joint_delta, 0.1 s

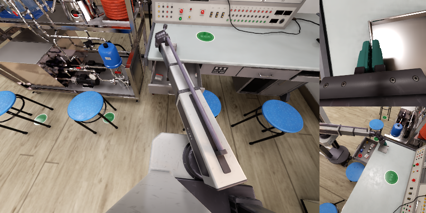R joints -19 145 164 -16 -50 -156, 845 233 31, 68 1 -73, 1 -100 0, 5. Torso joints 474. Camera 18 176 556, 47 4 -88, 9 -100 0

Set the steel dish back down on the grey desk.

R500500500500501500523
